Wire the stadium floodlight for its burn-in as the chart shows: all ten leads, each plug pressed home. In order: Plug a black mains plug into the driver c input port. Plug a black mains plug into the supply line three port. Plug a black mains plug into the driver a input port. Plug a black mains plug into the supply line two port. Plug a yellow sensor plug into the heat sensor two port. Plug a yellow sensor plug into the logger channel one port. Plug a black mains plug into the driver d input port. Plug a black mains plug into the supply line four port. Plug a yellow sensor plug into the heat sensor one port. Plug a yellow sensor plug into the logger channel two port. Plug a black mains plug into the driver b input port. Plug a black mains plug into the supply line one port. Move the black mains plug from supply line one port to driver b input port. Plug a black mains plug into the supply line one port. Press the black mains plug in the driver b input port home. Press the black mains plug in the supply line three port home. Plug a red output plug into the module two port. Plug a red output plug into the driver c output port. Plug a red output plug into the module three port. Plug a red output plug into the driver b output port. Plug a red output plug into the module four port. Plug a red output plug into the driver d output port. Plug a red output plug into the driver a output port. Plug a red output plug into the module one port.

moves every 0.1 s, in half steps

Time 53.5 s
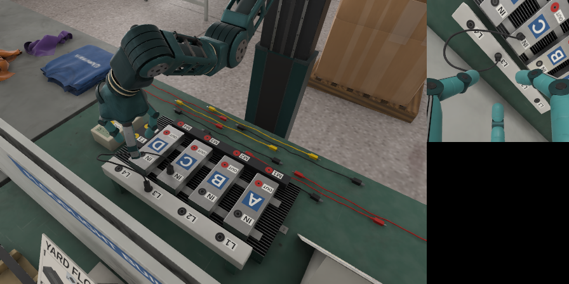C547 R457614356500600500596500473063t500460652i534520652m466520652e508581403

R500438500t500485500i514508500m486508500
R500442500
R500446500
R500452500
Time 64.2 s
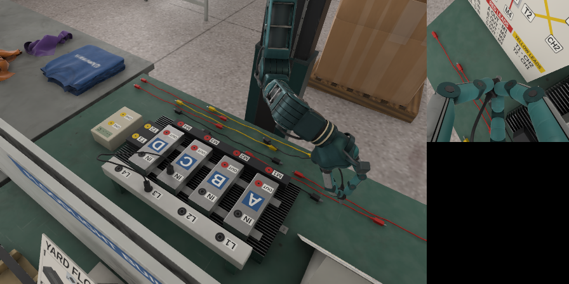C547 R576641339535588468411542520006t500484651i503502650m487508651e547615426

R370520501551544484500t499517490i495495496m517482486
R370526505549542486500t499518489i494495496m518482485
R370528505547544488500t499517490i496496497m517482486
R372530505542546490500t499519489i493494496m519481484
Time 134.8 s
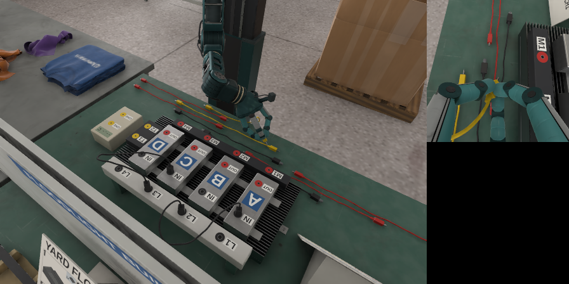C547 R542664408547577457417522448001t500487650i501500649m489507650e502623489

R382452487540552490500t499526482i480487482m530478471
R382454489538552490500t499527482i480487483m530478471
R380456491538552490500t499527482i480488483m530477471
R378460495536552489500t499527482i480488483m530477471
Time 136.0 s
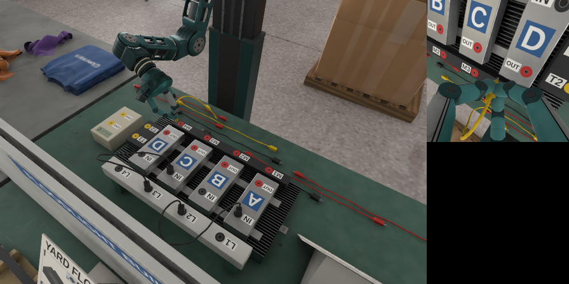C547 R466649416537591482441538571001t500487650i501500649m489507650e481619483

R390534550533552487500t499527481i482489485m531477470
R402538548528546489500t499527481m531477470
R418538539524538493500t499527481m531476470
R441538528518528495500t499527481i483489486m531476470
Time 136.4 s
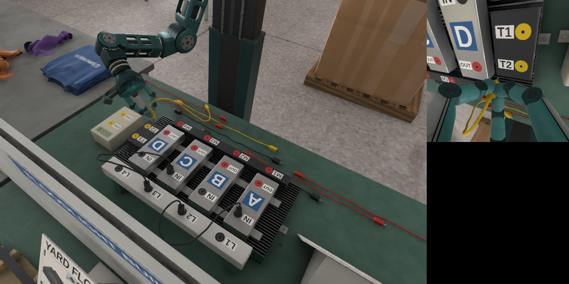C547 R446656426539591488471525592001t500487650i501500649m489507650e473617485

R465536517510518498500t499528480i483489486m531476469
R484528507504508500500t499528480i483489486m531476469
R496514504502502502500t499526482i486491489m529477472
R498504500t499521487i493495496m523480480
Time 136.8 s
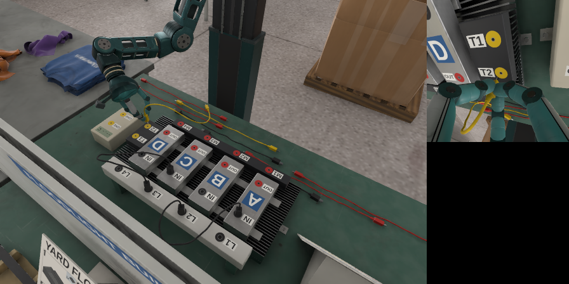C547 R441662428540591489479521596001t500487650i501500649m489507650e471617485

Rt499521487i494495496m523480480
Rt499521487i494495496m523480480
Rt499521487i493495495m523479479
Rt499521487i493495495m523479479
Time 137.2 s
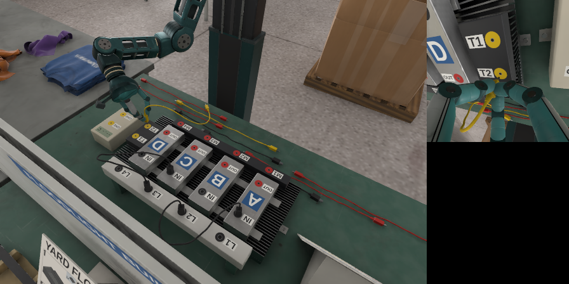C547 R441662428539591489479520596002t500487650i502501650m488507650e471617485

R502498500502500502500t499521487i493495496m523479479
R502498498502500506500t499521487i494495496m523479479
R502498498504500510500t499521487i494495496m523479479
R502500498503500514500t499521487i493495496m523479479
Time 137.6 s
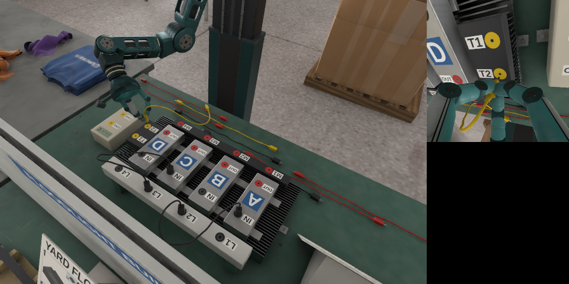C547 R441662428534593491478518596002t500487650i502501650m488507650e473617485

R504502498502500512500t499521487i493495496m523479479
R502506498502500506500t499521487i494495496m523479479
R500508498t499521487i494495496m523479479
R500510500t499521487i494495496m523479479
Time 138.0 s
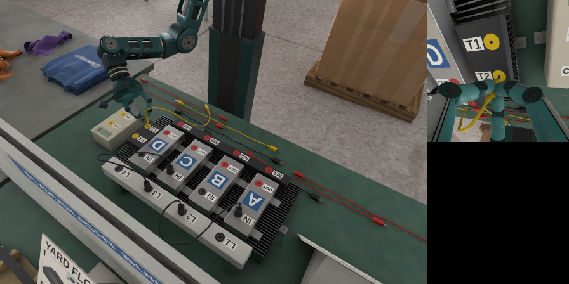C547 R442663427530595492477516596002t500487650i502501650m488507650e475618485

R500512500t499522487i494495496m523479479
R500512500t499522487i494495496m523479479
R500508500t499522486i494495496m523479478
Rt499522486i494495496m523479478
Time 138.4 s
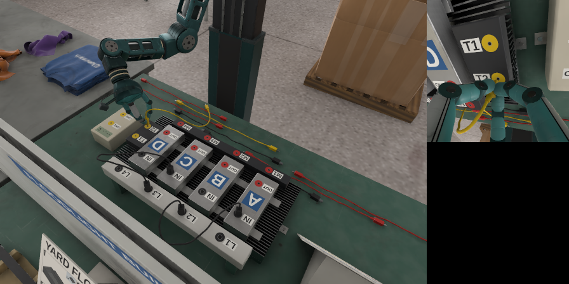C547 R442665427530595492477516596002t500487650i502501650m488507650e475618486

R500504500t499524484i492494494m526477475
Rt499527481i488492491m529476471
Rt499529478i485490488m531475467
R500504500498500500500t499529479i485490489m531475467
R500508500t499527481i486491489m531475468
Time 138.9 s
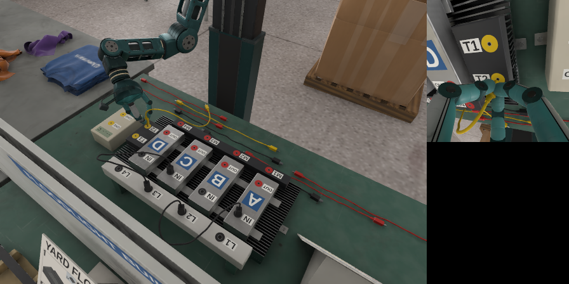C547 R442665427531595491477517596001t500487650i501501649m489507650e475618486

R500512500496500502500t499527481i486491490m530475469
R500512500t498527481i486491490m530475469
R500510500500500502500t498527481i487491490m530475469
Rt498527481i487491490m530475469
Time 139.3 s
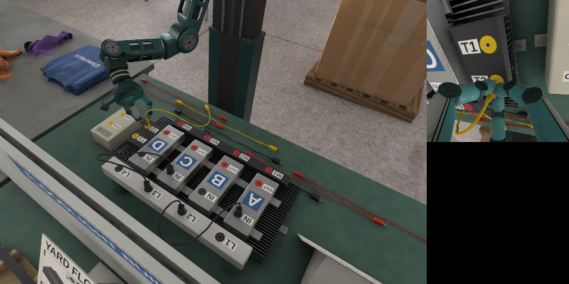C547 R442666428530595490477518596001t500487650i501501649m489507650e476618486

Rt498527481i487491491m530475469
Rt498527481i487492491m530475469
Rt498527481i487492491m530475469
R502508498t498527481i488492491m530475469
R502512498t498527481i488492491m530475469
R502516498t498527481i488492492m530475469
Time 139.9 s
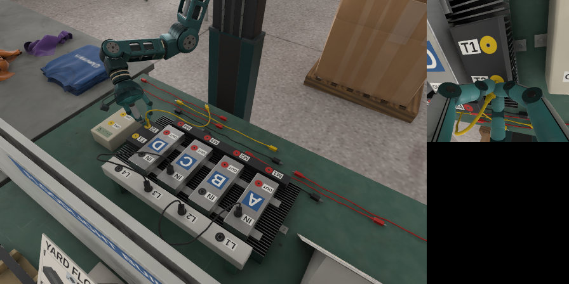C547 R442666427529595490477517596001t500487650i501501649m489507650e476618486

R502518498t498527481i488492492m530475469
R502518498t498527481i488492492m530475469
Rt498527481i489492492m530475469
Rt498527481i489492492m530475469
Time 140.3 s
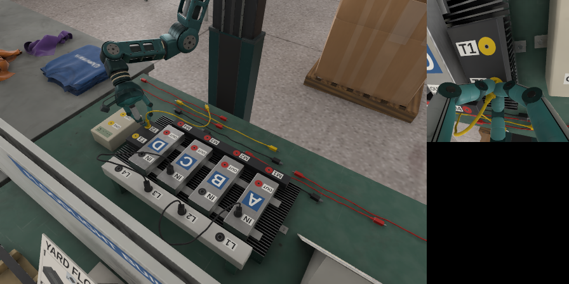C547 R442668427529595490477517596002t500487650i501501649m489507650e476618486

Rt498527481m530474469
Rt498527481i489493493m530474469
R502506500t498527481i489493493m530474469
R500502498t498527481i489493493m530474469
R500498498t498527481i489493493m530474469
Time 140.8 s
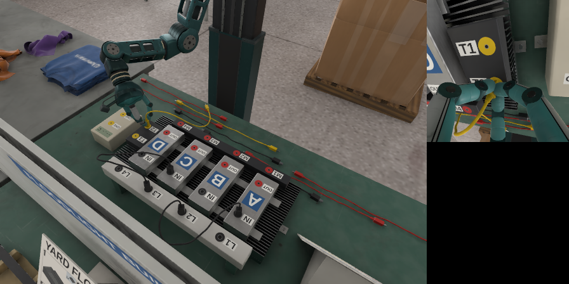C547 R442667427530595490477517596002t500487650i501501649m489507650e476618486

R500496498t498527481i489493493m530474469
R500494500t498527480m530474468
Rt498527480m530474468
Rt498527480i489493492m530474468
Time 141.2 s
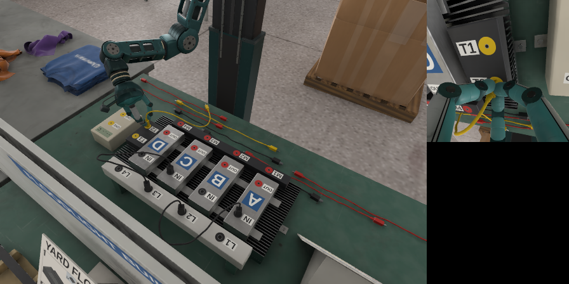C547 R442667427530595490477517596002t500487650i501501650m489507650e476619486

Rt498527481i490493493m530474468
Rt498527480i490493493m530474468
R500500498t498527480i490493493m530474468
R500508498t498527480i490493493m530474468
R500510500t499516491i494496497m520485485
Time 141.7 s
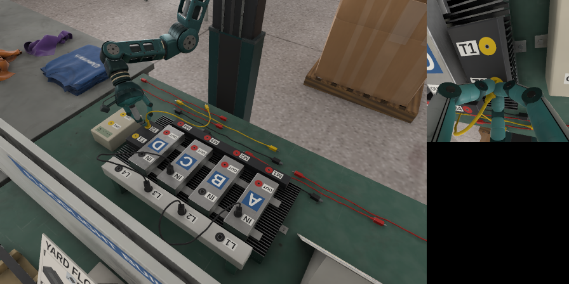C547 R442667427529595490477517596002t500487650i501501650m489507650e476618486

R500508500t500501499i499500500m502498499
R500504498t500499500i501501500m499500500
Rt500499500i502501500m499501500
Rt500499500i502501500m499500500
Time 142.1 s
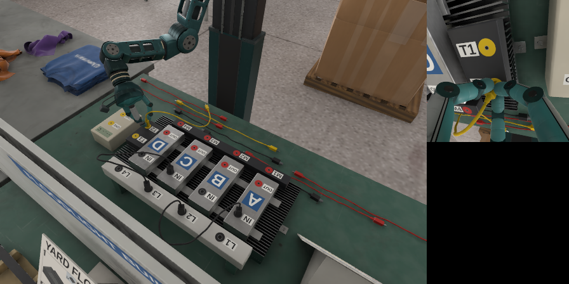C547 R441668427529595490477517596006t500485650i503501650m486508651e476618486

Rt500498499i503502500m499501499
Rt500496500i503502500m498501499
Rt500497500
hold
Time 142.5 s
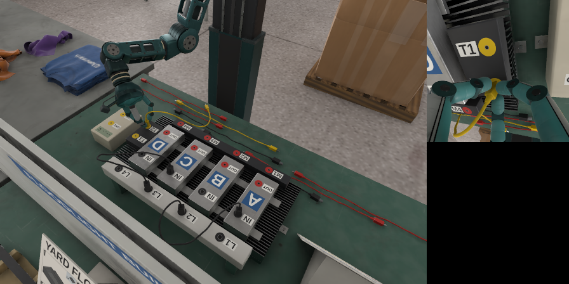C547 R442668427529595490477517596012t500481650i505503650m484509650e476618486

Rt500495501i510506501m496502501
Rt500496502i514508502m497502502
Rm497502502
Ri508505502
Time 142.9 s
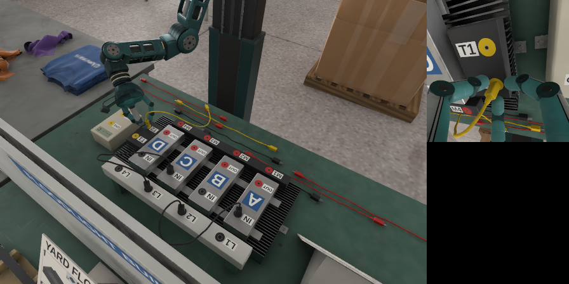C547 R442668427529595490477517596027t500477652i518510651m481511652e476618486

Rt500499501m499501501
hold
hold
R488470504t500501500i499500500m501500500
R478438505498498502500t500508497i490494496m510494496
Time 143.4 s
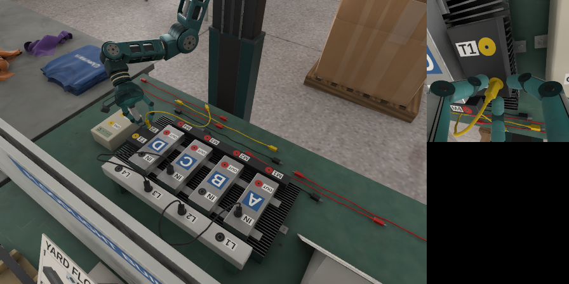C547 R441666427529595490477517596030t500476653i520512652m480512653e475618486

R474422501495490514500t500502500i498499500m502499500
R480428495491478528500t500507497i492495496m509495496
R490438488486466539500t500515493i482490489m518490489
R501450482484458547500t500499501i503501502m497501502
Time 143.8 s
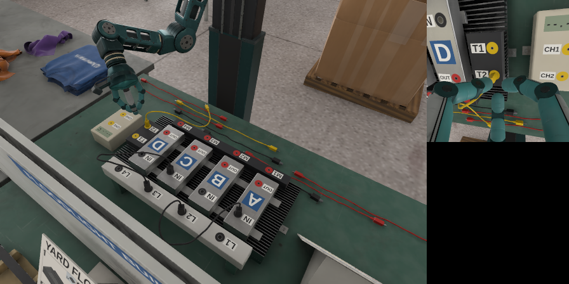C547 R436651427514598486461518590008t500486649i510506648m490506648e474618485

R509460480484454553500
R515464481484452553500m489506506
R521468481486450551500
R523474481488450552500
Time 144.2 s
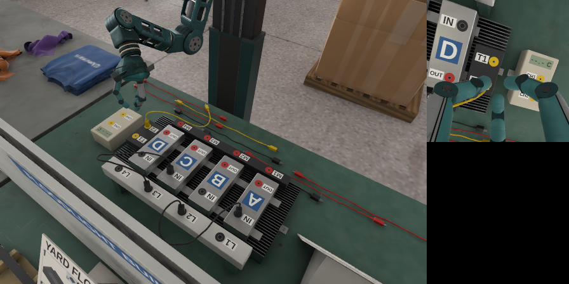C547 R438643422483595474428506569023t500480652i517510652m483510653e481620486

R529480483490448550500
R535484483492448548500
R539488484494446548500
R543494484494444546500
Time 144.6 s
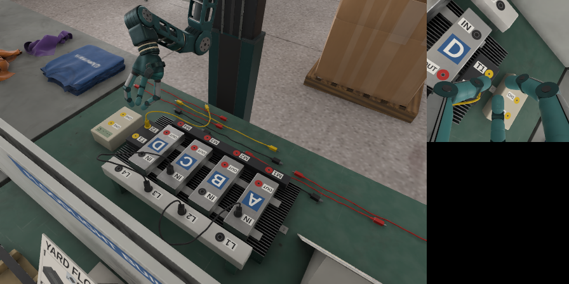C547 R444639418464583458410480538024t500480652i517510653m483510653e489622490

R549500486496442544500
R553502486496440542500
R557506486498438542500
R559510488500438540500
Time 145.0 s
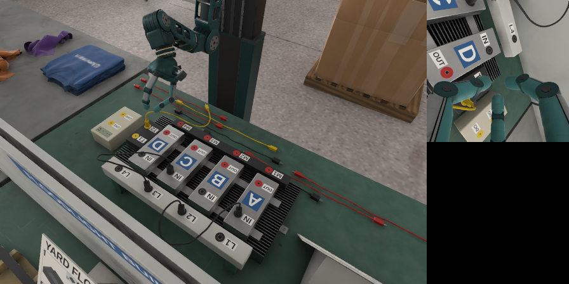C547 R455639415462569439412452500024t500480652i517510653m483510653e496624496

R562514492500438538500
R564518497501436536500
R566520499503434534500
R568522501505434532500
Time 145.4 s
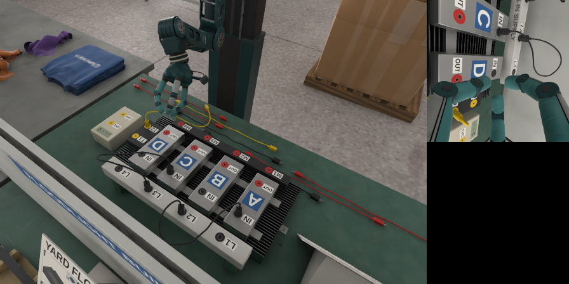C547 R469642414476561425437431464024t500480652i517510653m483510653e501624502

R568524503505434532500
R568526507505434530500
R568528513507432528500
R567530517507432526500
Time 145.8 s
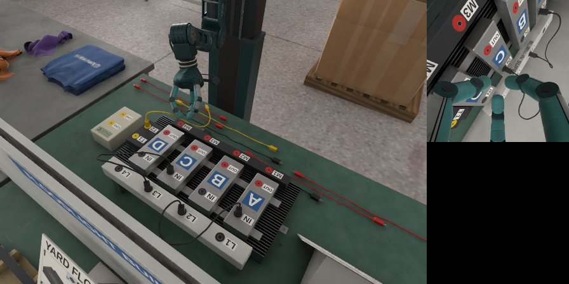C547 R484648415500561421477423440024t500480652i517510653m483510653e503624506

R565530521507432526500
R561530522507432526500
R557532526509430524500
R553534528511430522500
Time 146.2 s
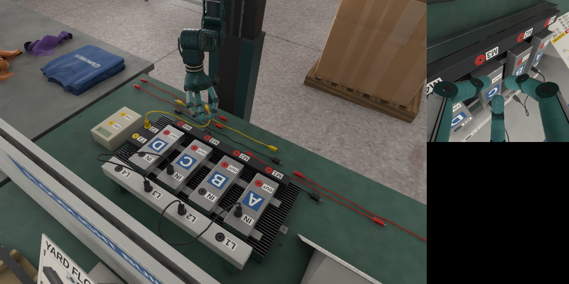C547 R496654419522566429517425436024t500480652i517510653m483510653e504624509

R549534532513432523500
R545534534513432523500
R541534538515430521500
R533532537515434519500
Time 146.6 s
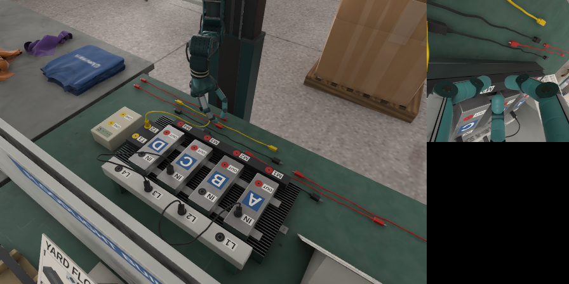C547 R507662428543579455562439451024t500480652i517510653m483510653e503624508

R519522525510458512500
hold
hold
hold
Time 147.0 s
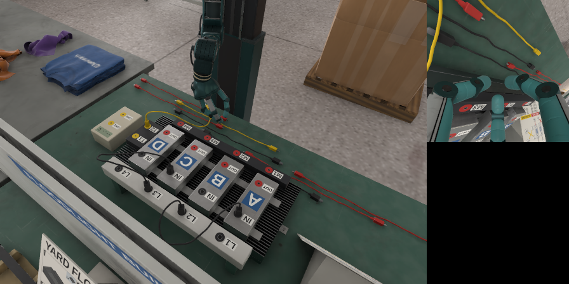C547 R509665432545583467574444462024t500480652i517510653m483510653e502624508

R509512516508474506500
R517528535517446515500
R516534543523434517500
R510534544525434517500
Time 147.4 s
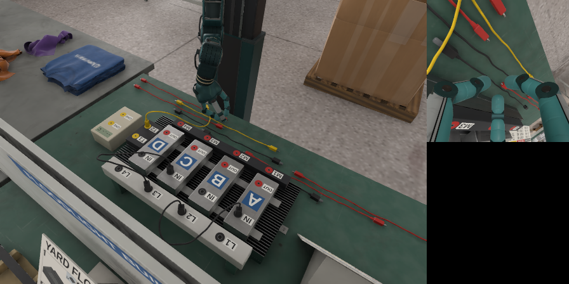C547 R512670438545588489586453481024t500480652i517510653m483510653e502624505

R504534546527434517500
R500532546529434515500
R494530548533436515500
R488528550537438515500
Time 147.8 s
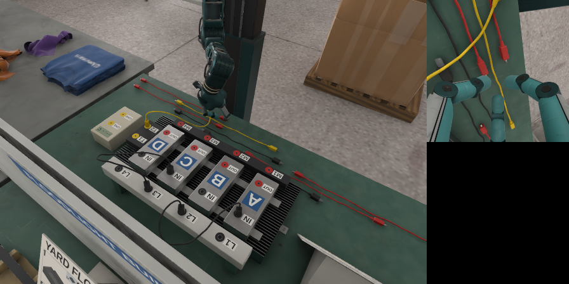C547 R511677449531591527592464515024t500480652i517510653m483510653e502624501

R484524549541442516500
R480522549543444516500
R476520551545446516500
R474516551545450514500
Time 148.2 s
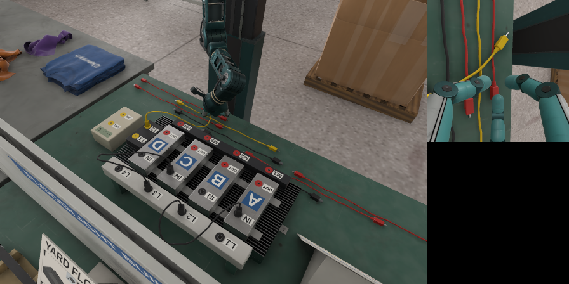C547 R506681460502579561584465541024t500480652i517510653m483510653e504624496

R474512547541458514500
R476510541536466511500
R483514533526478507500
R487516526514488505500
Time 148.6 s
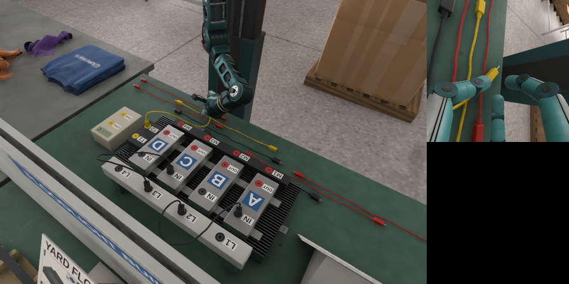C547 R501683470479560577575460552024t500480652i517510653m483510653e505624494

R493512514506494502500
hold
hold
R500500500
R500504502
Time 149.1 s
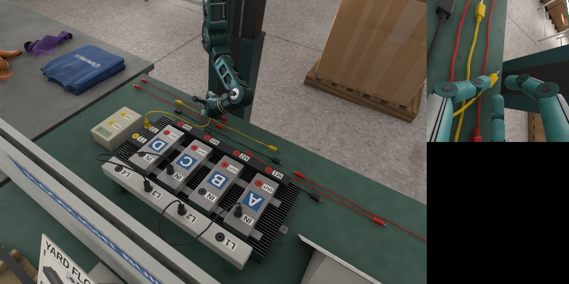C547 R500685471476557578574459553024t500480652i517510653m483510653e505624495

R498516510500502500500
R493528518
R493532522500502500500
R495528520
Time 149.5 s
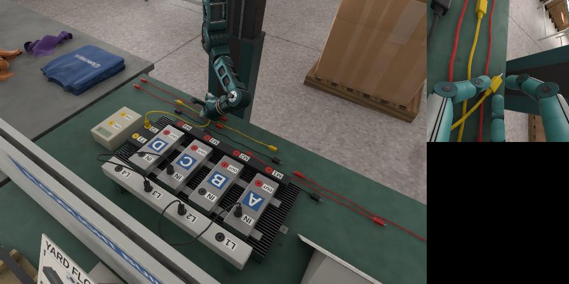C547 R499689474477557579575459552024t500480652i517510653m483510653e505624496

R496518512
R498512508t500501501i497498500m502499501
Rt500503501i495497500m503498501
R498512508500502500500
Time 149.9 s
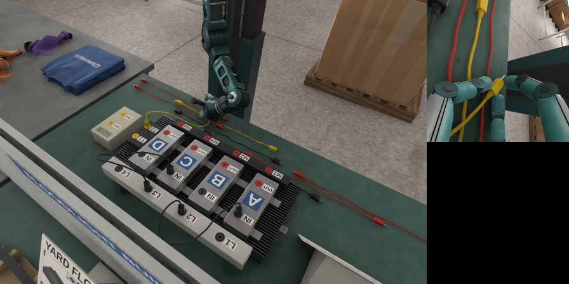C547 R499690475477557578575459552019t500482652i515509653m485509652e505624496

Rt500503501i495497500m504498500
Rt500504501i495497500m499500500
Rt500499501i495497500
Rt500498500i495497500
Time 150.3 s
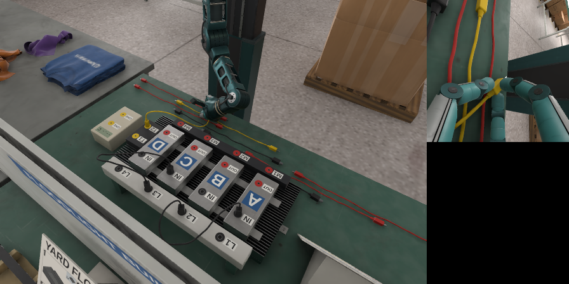C547 R499690475477557579575459552011t500486653i510506653m486508652e505624496

Ri495497500
Ri495497500
Ri494497499m498501501
Rt500501500i496497497m501499500
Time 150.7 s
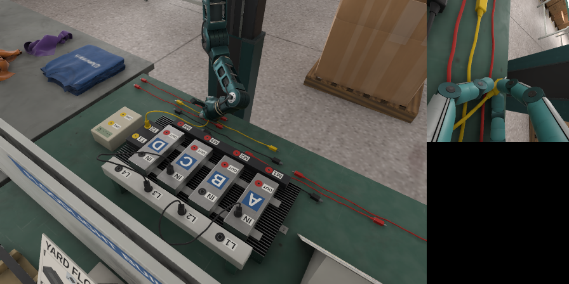C547 R499690475477557579576459551009t500485652i506503654m486508651e505624496

Rt500505499i492495494m506497498
Rt500508497i488493491m510494495
hold
hold
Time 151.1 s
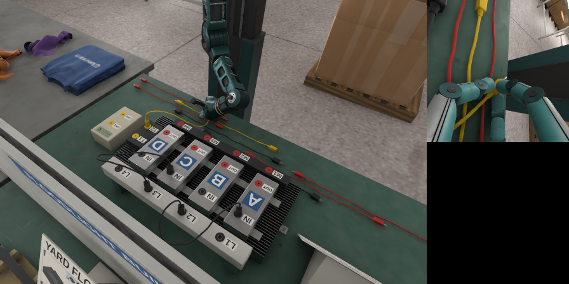C547 R499691475477557579576459551007t500486652i505503652m487508651e505624496

R500502504
R500494500
R502482492
R505472482
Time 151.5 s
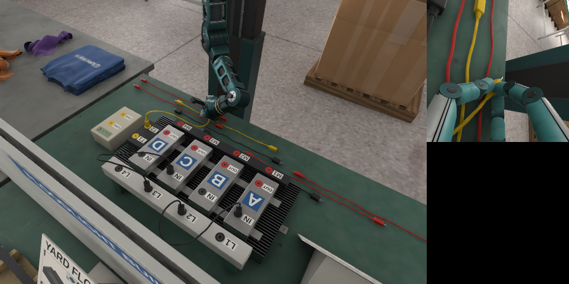C547 R499688474477557579575459551004t500486652i501501650m487508651e505624496

R507468478t500504498i496497497m506497497
R505472480
R502482488
hold
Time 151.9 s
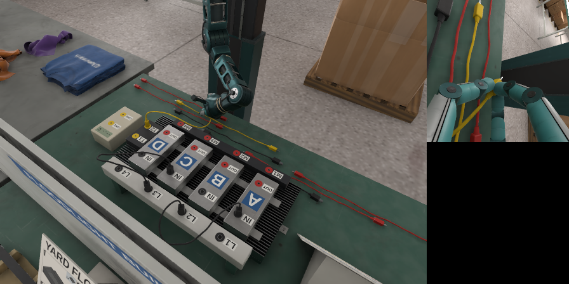C547 R500683471477557579575459551004t500486652i502501650m487508651e505624494

hold
hold
Rt500510495i489494493m512493493
Rt500517491i481489485m521488487
Rt500519489i478487482m524486484
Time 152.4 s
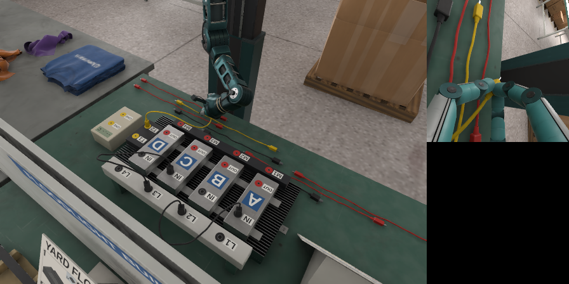C547 R500683471477557579575459551003t500487651i498499648m487507651e505624494

Rt500519489i483490486m524486483
Rt500515492i486492489m517490489
Rt500498502i508504506m496502504
Rt500501502m499500503
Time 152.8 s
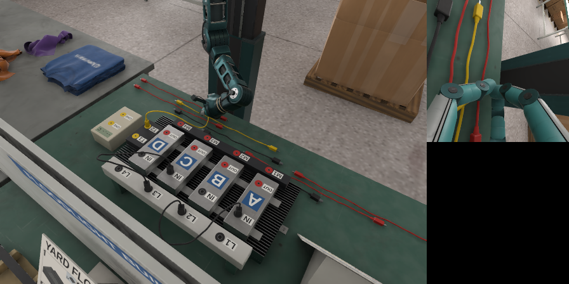C547 R500683471477557579575459551003t500487651i496498648m490506651e505624494

Rt500502501m501499502
Rt500506500i505503503m505497500
R500506502t500507499m506497499
R498516508t500507499m506496499
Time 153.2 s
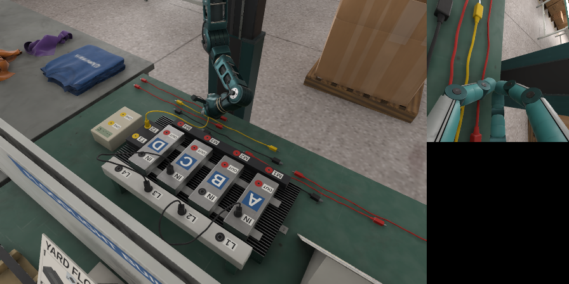C547 R500684471477557579576459551001t500489654i503502652m490506654e505624494

R498514508t500504498m503498498
Rt500506497i496497497m507496496
R500500502t500506497
hold
R500500500
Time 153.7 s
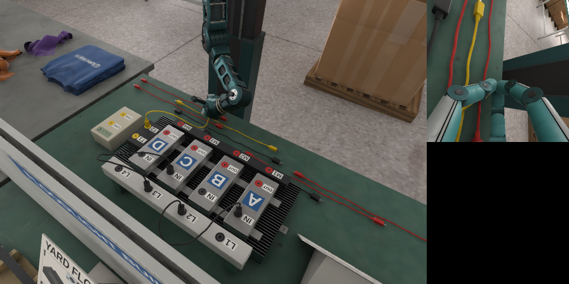C547 R500686472477557579575459551000t500490653i504502652m491505653e505624495

R500498500492496502500t500502498i500500499m503498498
R500496502480492501500t500493499i509505500m495503499
R502492508466488503500t500486499i516509500m488507499
R504486510454484506500t500486500i516509501m488507500
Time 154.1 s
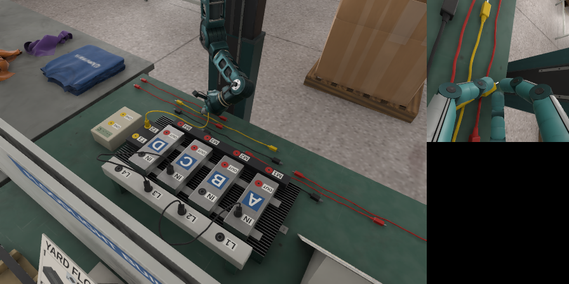C547 R500685472472570566572470562018t500481652i513508652m485509652e503624502

R508482510446482504500t500491500
R512482510442480498500
R508484510442480490500
R502486508445484482500
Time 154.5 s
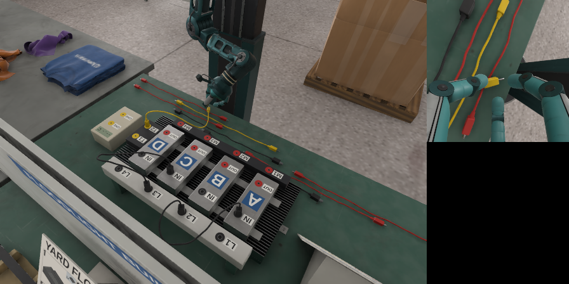C547 R501682473468591527562498579032t500475652i521512653m479512653e490622519

R494488506453488478500
R488490504463492477500
R488500502475494481500
R492510502486496487500
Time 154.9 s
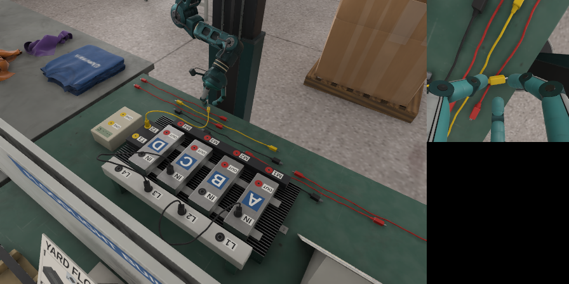C547 R500681473481598503558509581032t500475652i521512653m479512653e474615530

R498512500494498494500
hold
R500502500
hold
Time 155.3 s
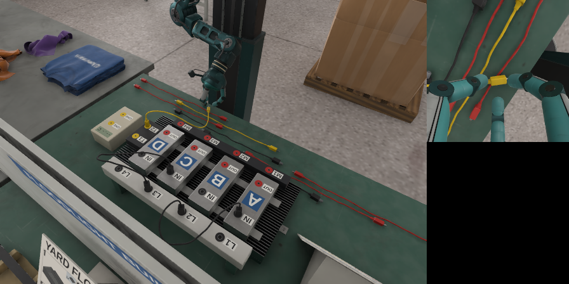C547 R500682473483599501557509581032t500475652i521512653m479512653e473614532

hold
hold
R498508500494498496500
R498516500490496492500
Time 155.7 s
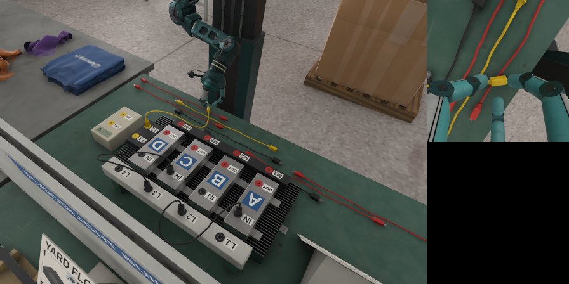C547 R499683473485599499557510582032t500475652i521512653m479512653e472614532

R496520502490494490500
R496520502490492490500
R496518502490494490500
R496518502490494490500
